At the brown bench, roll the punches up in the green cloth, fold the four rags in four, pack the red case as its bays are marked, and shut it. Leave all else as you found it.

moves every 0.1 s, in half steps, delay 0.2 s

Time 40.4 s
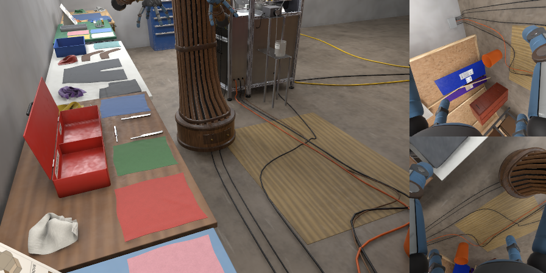C531 R410592788500600500589500545195t500390679i646500657m500609679r356500660e344563850 L525569742534561429430567525195t500610679i646500657m500390679r354500657e533603856

L481520506500534517500e545512506
L491516507501530513500e545508504
L502506505500528506500e546500498
L518488503498526499500e547492490
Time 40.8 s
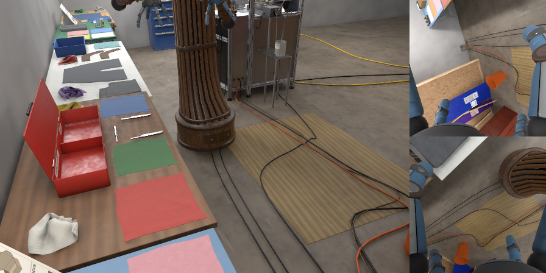C531 R410592788500600500589500545195t500390679i646500657m500609679r356500660e344563850 L519571743512563423431561539195t500610679i646500657m500390679r354500657e544606858

L532474499496524492500e547484481
L544462495495522485500e550476476
L549460495494520481500e550472474
L552464498495520479500e551472477
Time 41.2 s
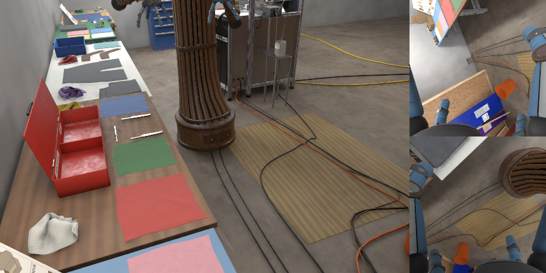C531 R410592788500600500589500545195t500390679i646500657m500609679r356500660e344564850 L521568744497562421443563552195t500610679i646500657m500390679r354500657e556607858

L553466501495520479500e555472480
L552470503496518477500e555472484
L552476504496518475500e554470486
L550482508498518476500e557472489
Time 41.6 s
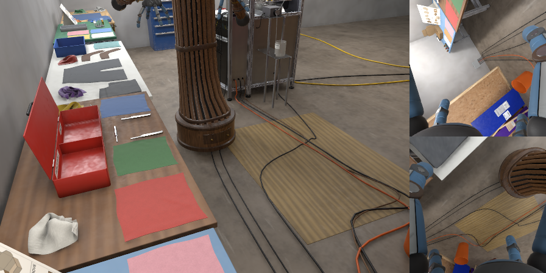C531 R410592788500600500589500545195t500390679i646500657m500609679r356500660e344564850 L531560744495559419462574556195t500610679i646500657m500390679r354500657e570602855

L552486511498518476500e559472492
L553490511499518474500e557472496
L553494513501518475500e556470498
L551498517503518475500e558468500
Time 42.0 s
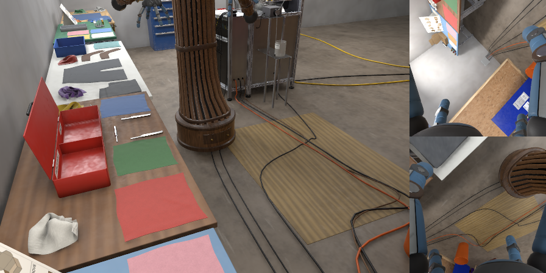C531 R410592788500600500589500545195t500390679i646500657m500609679r356500660e344564851 L541555747496558419486580558195t500610679i646500657m500390679r354500657e585597855

L552502520503518474500e558468505
L554508522505518474500e557468508
L556514523507518475500e556468510
L555518525507516475500e555468512
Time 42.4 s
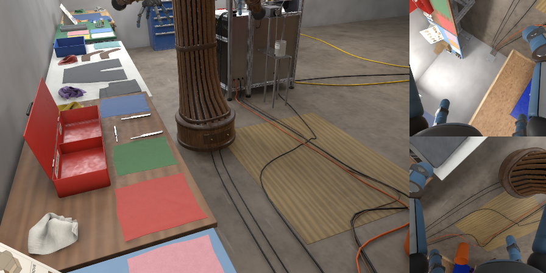C531 R410592788500600500589500545195t500390679i646500657m500609679r356500660e344564851 L552555751497560420511580559195t500610679i646500657m500390679r354500657e600593859

L554520527509516476500e555468514
L555522531511516476500e552466515
L554526533511516476500e552466520
L553530535511516476500e551468523
